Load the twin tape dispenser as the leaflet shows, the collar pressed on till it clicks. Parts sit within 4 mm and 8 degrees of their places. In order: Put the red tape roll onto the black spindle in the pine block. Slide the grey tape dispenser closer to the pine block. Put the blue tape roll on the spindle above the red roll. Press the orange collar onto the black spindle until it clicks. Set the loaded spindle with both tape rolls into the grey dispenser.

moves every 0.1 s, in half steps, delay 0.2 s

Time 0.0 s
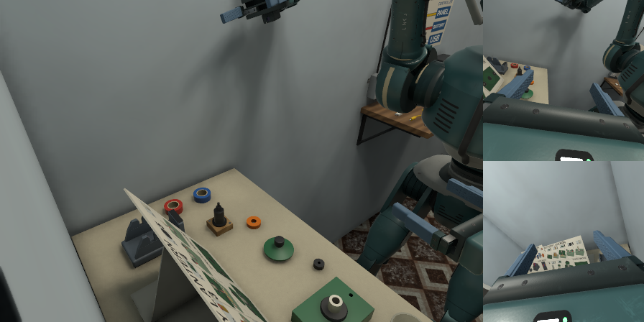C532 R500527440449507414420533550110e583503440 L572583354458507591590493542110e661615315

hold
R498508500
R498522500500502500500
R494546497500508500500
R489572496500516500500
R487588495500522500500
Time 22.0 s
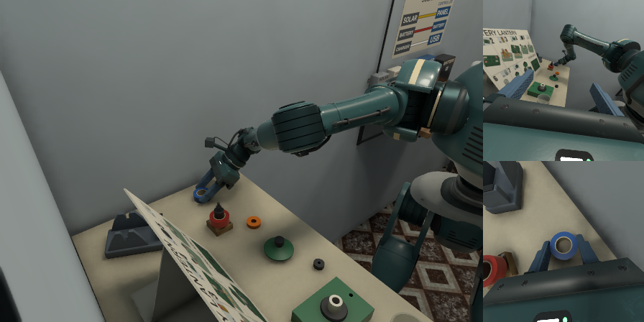C532 R467649434432571480471499596049e525569385 L594583309432507573573493568110e691615299

R503424493
R505410487e526438478
R508406481500496500500e530434479
R511408476500490500500e532442480
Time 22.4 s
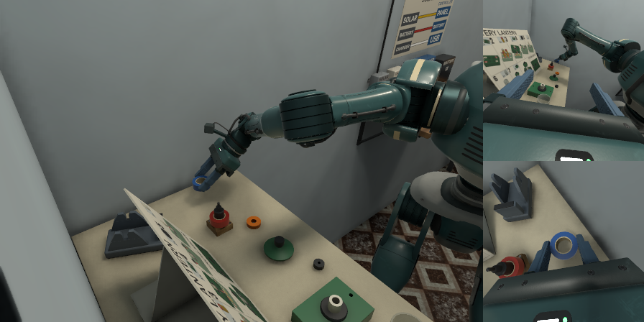C532 R468638433432571480471499596049e527563382 L594583309432507573573493568110e691614299

R514412466500484498500e537446478
R524430448500478498500
R531456435498474500500
R533506433498472500500
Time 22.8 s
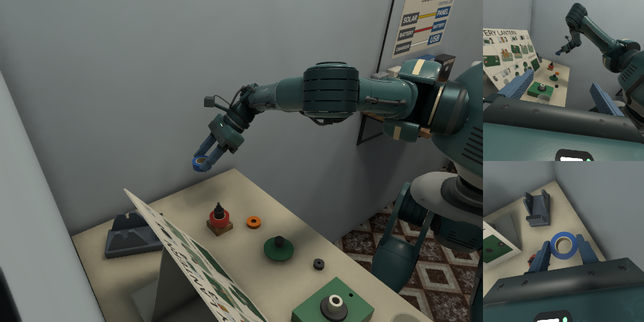C532 R471615426435571474462499593049e535549378 L594583309432507573573493568110e691615299

R533548435498474500500
R529568442498478500500
R526564450500484500500e505528485
R519540463500492500500
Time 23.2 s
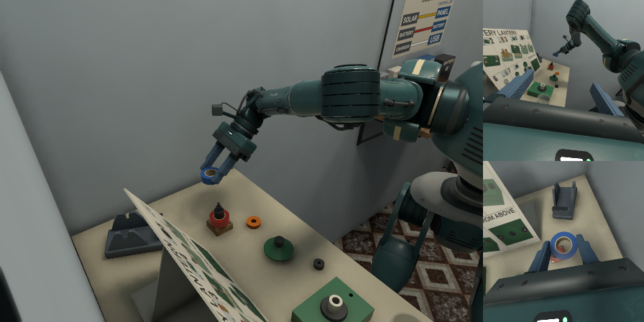C532 R478619411441571461445500583049e541548372 L594583309432507573573493568110e691615299

R515516474
R508504487
hold
R500500500
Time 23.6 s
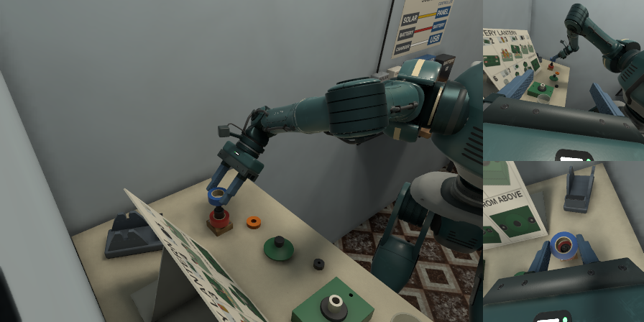C532 R482626404444571458440500580049e544552368 L594583309432507573573493568110e691615299

hold
hold
R498510500
R496520497
R498530498
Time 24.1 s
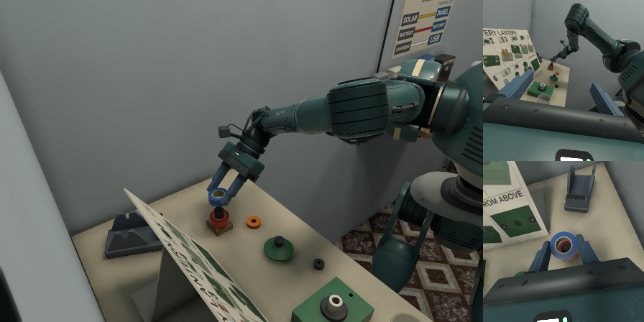C532 R482626404444571458440500580049e544552368 L594583309432507573573493568110e691615299

R500534500
R500536500
R500534500
R500528500e491514504
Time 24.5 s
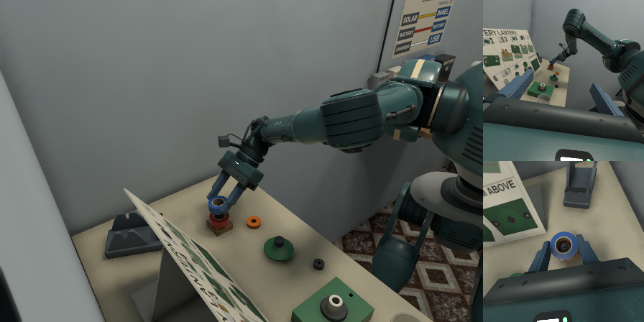C532 R482633403444571458440500580049e542557368 L594583309432507573573493568110e691615299

R500520500
hold
hold
hold
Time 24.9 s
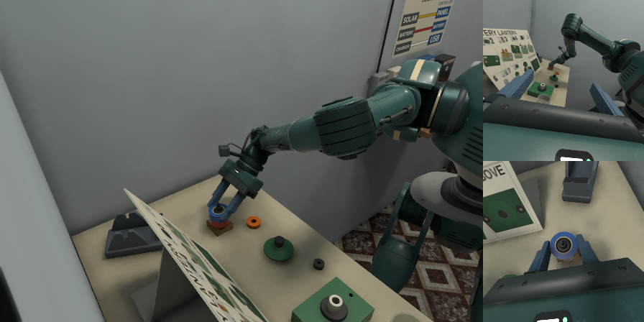C532 R482638403444571458440500580049e540561368 L594583309432507573573493568110e691615299

R500502500500500500514
hold
hold
hold
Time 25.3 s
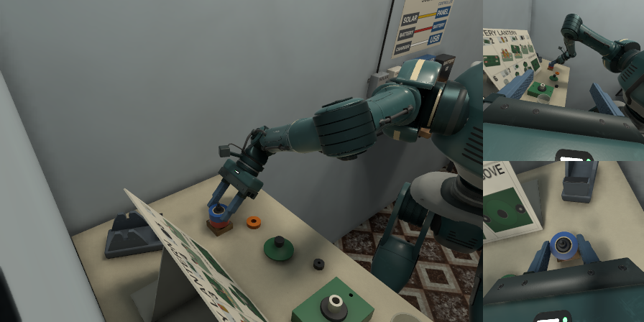C532 R482639403443571458440500580050e540561368 L594583309432507573573493568110e691615299

R502496502
R504488503
R509478504500498500496
R527468509500496498500
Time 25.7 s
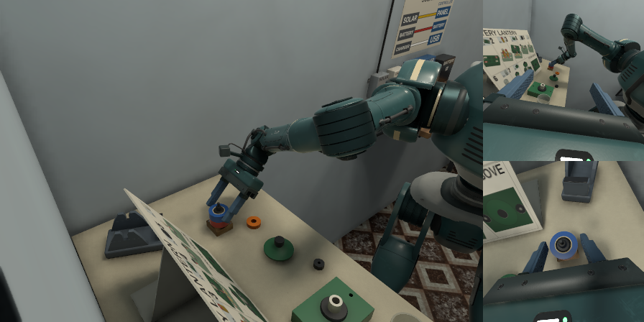C532 R482639403444571458440500580063e540561368 L594583309432507573573493568110e691615299

R546466513503492496500
R566486514505484497500
R579512515505480495500e494512501
R573528514505482495500e486520508
